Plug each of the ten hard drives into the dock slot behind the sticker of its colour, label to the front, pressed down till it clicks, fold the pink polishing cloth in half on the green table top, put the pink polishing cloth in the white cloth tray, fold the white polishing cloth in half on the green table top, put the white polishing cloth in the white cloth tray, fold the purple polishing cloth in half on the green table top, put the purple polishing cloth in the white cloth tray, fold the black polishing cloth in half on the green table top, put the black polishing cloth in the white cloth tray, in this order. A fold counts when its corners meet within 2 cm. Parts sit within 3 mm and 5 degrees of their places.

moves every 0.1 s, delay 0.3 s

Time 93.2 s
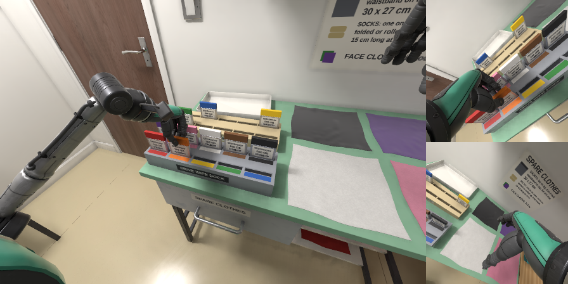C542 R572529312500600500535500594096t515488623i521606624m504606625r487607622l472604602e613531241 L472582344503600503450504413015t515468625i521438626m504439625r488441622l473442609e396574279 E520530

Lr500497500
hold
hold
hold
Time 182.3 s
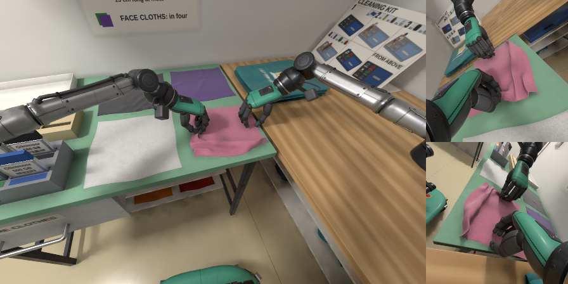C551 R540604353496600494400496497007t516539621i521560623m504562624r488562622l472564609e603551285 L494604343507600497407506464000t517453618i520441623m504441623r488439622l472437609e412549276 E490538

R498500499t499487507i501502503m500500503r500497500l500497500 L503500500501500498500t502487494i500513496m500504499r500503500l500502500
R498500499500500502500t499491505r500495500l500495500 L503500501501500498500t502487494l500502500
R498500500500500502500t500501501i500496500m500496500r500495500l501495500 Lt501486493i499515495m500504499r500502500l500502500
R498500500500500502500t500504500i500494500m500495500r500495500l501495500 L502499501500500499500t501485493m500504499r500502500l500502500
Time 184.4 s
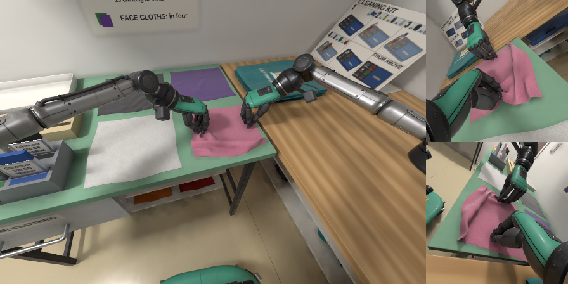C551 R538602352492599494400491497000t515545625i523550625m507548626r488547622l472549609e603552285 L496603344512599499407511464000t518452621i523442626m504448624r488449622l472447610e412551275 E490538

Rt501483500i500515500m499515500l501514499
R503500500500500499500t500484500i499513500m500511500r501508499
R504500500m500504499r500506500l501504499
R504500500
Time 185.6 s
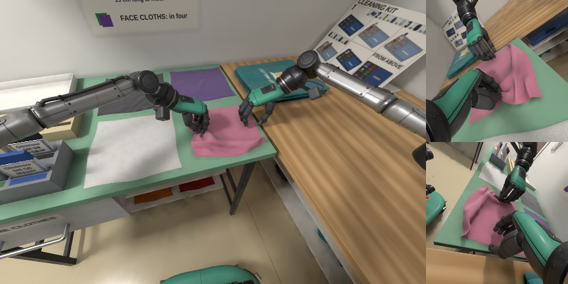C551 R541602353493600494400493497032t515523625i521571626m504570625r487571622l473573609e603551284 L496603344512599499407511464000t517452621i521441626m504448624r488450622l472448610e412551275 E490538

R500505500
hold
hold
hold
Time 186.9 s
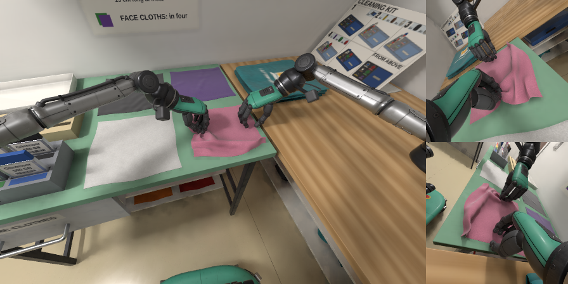C551 R540604352494600494400494497009t516539621i521562624m504566624r487566622l472568609e603552285 L496603344512599499407511464000t517452620i521441626m504448624r488450622l472448610e412551275 E490538

R498500500500500502500t501506498i499494499r500496500l500496500
R497499500t499486506i500502502m500501502r500498500l500498500
R497500500500500502500t499489505i500503501m500503502r500498499l500497500
R497499500500500503500t500501500i500498499m500500501r500498500
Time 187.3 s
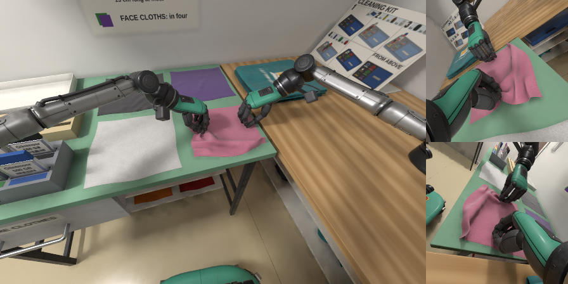C551 R539604352492599494400491497000t516549618i520557624m504559623r487560622l472562609e602553285 L496603344512599499407511464000t517452620i521441626m504448624r488450622l472448610e412551275 E490538

R498500500500500503500t500499502i500498501m500497501r500495500l500496500
R498500500500500502500t500499502r500495500l500496500
R498500499500500502500t500498502i500498501m500496500r500494500l500496500
Rt500502501i500495500m500495500r500494500l500495500
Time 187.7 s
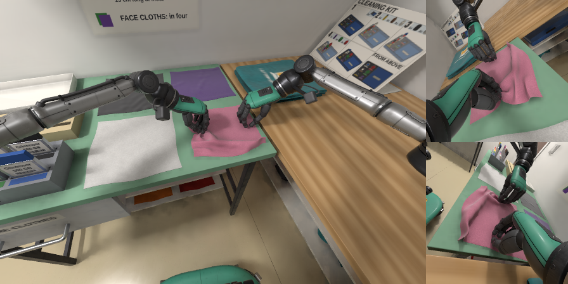C551 R538604352488599494401488497000t515543622i521557624m504559625r487557622l472559609e602554285 L496603344512599499407511464000t517452620i521441626m504448624r488450622l472448610e412551275 E490538

Rt500504500i500494500m500495500r500494500l500495500
R499501500t500505500i500494500m500495500l501495500
R499501500t500506500i500494499m500495500l501496500
Ri500494498m500495500
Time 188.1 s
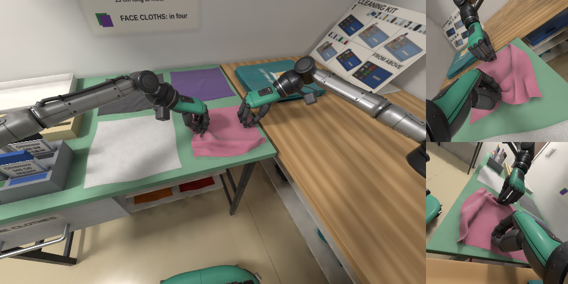C551 R537603352486599494401486497000t515541625i521553626m504553625r487549622l472553609e602554284 L496603344512599499407511464000t517452620i521441626m504448624r488450622l472448610e412551275 E490538

Rt500507497i500494498m500499499l500499500
Rt502519493i499488495m500495497
Rt503530487i498483492m500492496
Rt504535483i497480490m501491495
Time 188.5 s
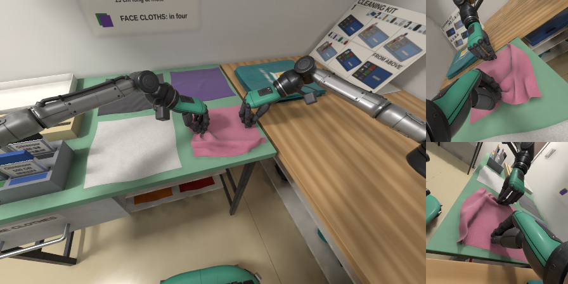C551 R537603352486599494401486497000t515541626i521551626m504549626r487547622l473549609e602554285 L496604344512599499407511464000t517452620i521441626m504448624r488450622l472448610e412551275 E490538

Rm501492496
hold
hold
R500496500
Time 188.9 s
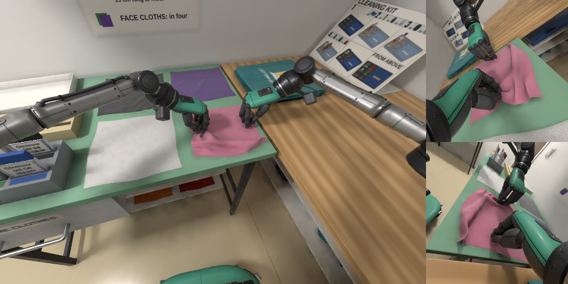C551 R537604352486599494401486497000t514546624i522550626m504548625r487547622l473549609e602554284 L496603344512599499407511464000t517452620i521441626m504448624r488450622l472448610e412551275 E490538

R500492500t506530485i497483493e502493500
R500491500500500499500t505523489i498486494m502496497r500504501l499504501
R499495500500500497500t502496500i499504500m501513501r499518502l496517503
R497499499500500496500t501468502i498526501m500526501r498532501l498528502
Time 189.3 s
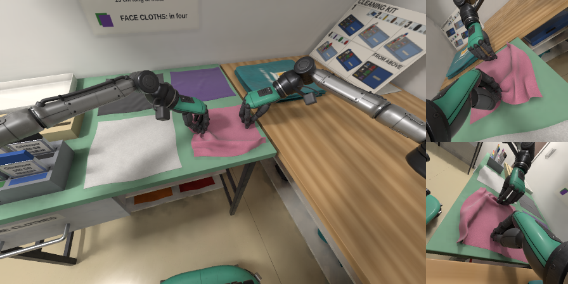C551 R537603352486599494401486497000t513548624i522550626m503548625r487547622l473549609e603553284 L496603344512599499407511464000t517452620i521441626m504448624r488450622l472448610e412551275 E490538

R495500499501500496500t501460502i498531501m500529501r499530499l501527500
R494500498501500497500i498522500m501518500r502518498l502518498
R494500498500500496500t500483499i498513499m501512499r502508498l502510498
R495499499500500496500l501506498
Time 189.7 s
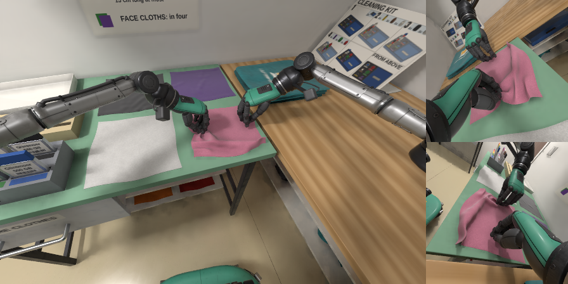C551 R536601352491599495400491497031t515526625i523571627m503572626r485577623l470576612e602551285 L496604344512599499407511464000t517452620i521441626m504448624r488450622l472448610e412551275 E490538

R495499499500500496500l501504499
Rr500501500
hold
R501501500
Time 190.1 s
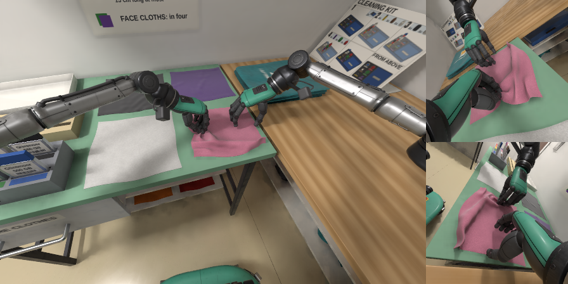C551 R535601352496600495400496497059t515510624i521584626m504584625r487584621l472586609e601551286 L496604344512599499407511464000t517452620i521441626m504448624r488450622l472448610e412551275 E490538

R500502500
R500503500
R500504500
R500504500
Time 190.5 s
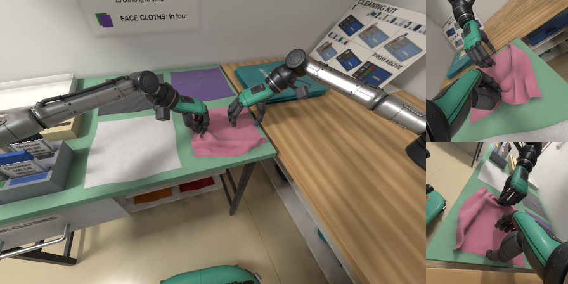C551 R534602352497600495400497497060t515509624i521584626m504584625r487585621l472587609e601551287 L496604344512599499407511464000t517452620i521441626m504448624r488450622l472448610e412551275 E490538

R500503500
R500502500
hold
hold
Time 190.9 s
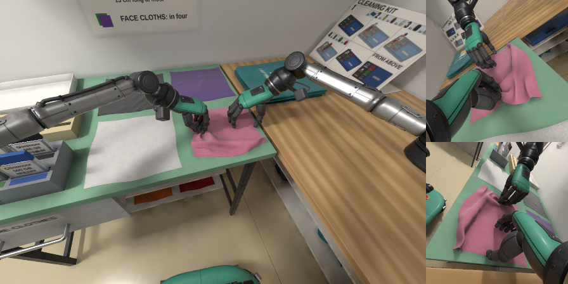C551 R534603352497600495400497497060t515509624i521584626m504584625r487585621l472587609e601551287 L496604344512599499407511464000t517452620i521441626m504448624r488450622l472448610e412551275 E490538

Rt500502500i500499500m500499500r500498500l500498500
R499500499t500505500r500495500l500494500
Rt500503500m500498500r500498500l500498500
R499501500t500504500m500499500r500496500l500497500
R499500500t501512499i500495499m500496499r500497500l500497500
R498500500t500505500i500497500m500495500
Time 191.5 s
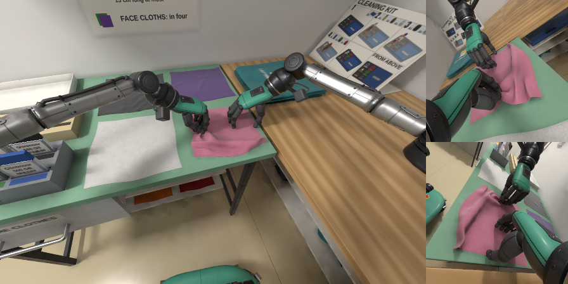C551 R534604352497600495400497497058t515511624i521583626m504584625r487582621l472583609e601552287 L496604344512599499407511464000t517452620i521441626m504448624r488450622l472448610e412551275 E490538

Ri500496500l500499500
R499500500t500503500i500497500m500499500r500495500l500496500
R499500500t499501500i500498500m500498500r500498500l500498500
Rt500502500i500498500m500499500r500496500l500496500
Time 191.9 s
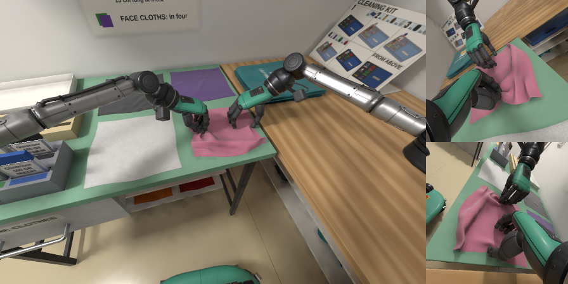C551 R533604352497600495400497497047t516516624i521580626m504578625r487579621l472580609e600552287 L496604344512599499407511464000t517452620i521441626m504448624r488450622l472448610e412551275 E490538

R498500500t500510499i500495500m500497500r500496500l500497500
Rt499504500m500496500r500498500l500498500
R498500500500500501500t500504500m500498500r500496500l500497500
Rt500508499i500494499m500496500r500495500l500495500
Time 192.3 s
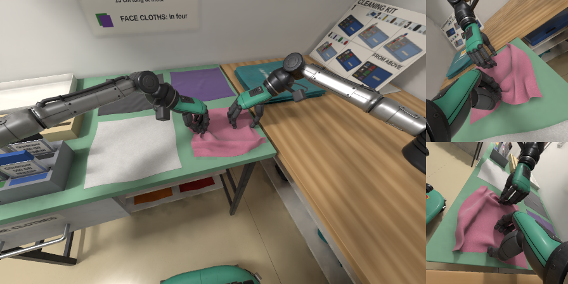C551 R533604352497600495400497497043t516519624i521576626m504577625r487574622l472576609e600552287 L496604344512599499407511464000t517452620i521441626m504448624r488450622l472448610e412551275 E490538

Rt500499500i500499500m499500500r500499500l500498500
R499500499t500504500i500497500m500498500r500497500l500496500
Rt500499500i500499500m500498500r500501500l501500500
R499500500t500502500m500499500r500497500l501497500
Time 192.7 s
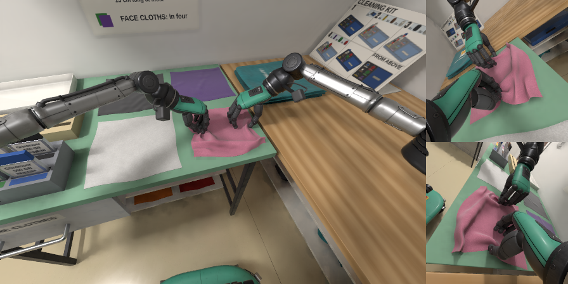C551 R533604352496600495400496497031t515525624i521570625m504573625r487569622l472572609e600552287 L496604344512599499407511464000t517452620i521441626m504448624r488450622l472448610e412551275 E490538

Rt500508498i500496499m500497499r500496500l500497500
Rt499500500i501500500m500499500r500499500l499500500
Rt500503500i500498500m500499500r500498500l500498500
Rt500496501i500502501r500504500l500503500
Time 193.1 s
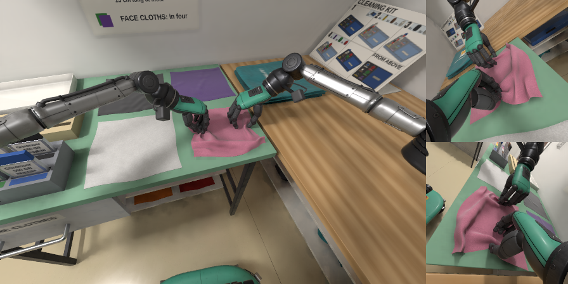C551 R532604352496600495400496497030t515525624i521569625m504571625r487568622l473570609e600552287 L496604344512599499407511464000t517452620i521441626m504448624r488450622l472448610e412551275 E490538

Rm500499500
Rt500499500i500499500m500497500r500501500l500501500
Rt500503500m501500500r500495500l500496500
R501500500500500501500t501508499i500495499m500499500l500495500
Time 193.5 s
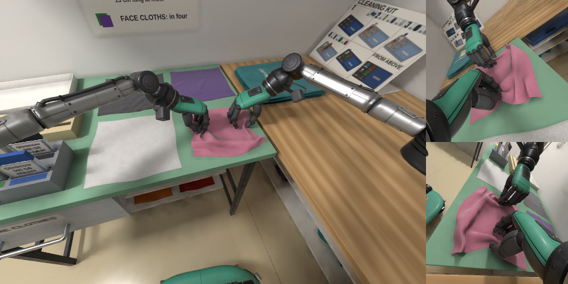C551 R532604352496600495400496497027t515527624i521568625m504570625r487568622l472570609e600552287 L496604344512599499407511464000t517452620i521441626m504448624r488450622l472448610e412551275 E490538

Rt500499500i501500500r500498500l500498500
Rt500504499i500497500m500497500r500497500l500497500
R500500499500500501500t499500501i500499501r500499500l500499500
Rt500502501i500496500m500496500r500497500l500497500
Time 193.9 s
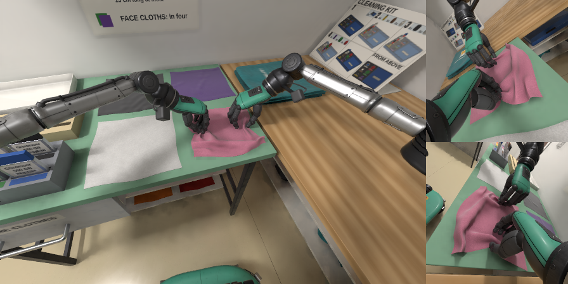C551 R532604352496600495400495497021t516531624i521565625m504569625r487565622l472567609e600552287 L496604344512599499407511464000t517452620i521441626m504448624r488450622l472448610e412551275 E490538

R500500500t500502501i500496500m500496500
R500500500500500501500t500504500i500495500m500496500r500496500l501496500
Rm500496500
Rt500505500i500496500m500496500r500496500l500496500
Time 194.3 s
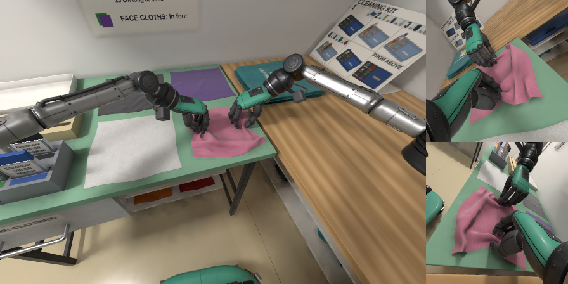C551 R532604352495600495400494497018t515531624i521563625m504565625r487562622l472564609e600552287 L496604344512599499407511464000t517452620i521441626m504448624r488450622l472448610e412551275 E490538

R499501500500500501500t500505500m500496500
Rt500506500i500495500m500496501r500495500l500495500
Rt500504499i500494500m500496500r500495500l500494500
R499501500500500501500t500503499i500493500m500495500r500495500l500494500
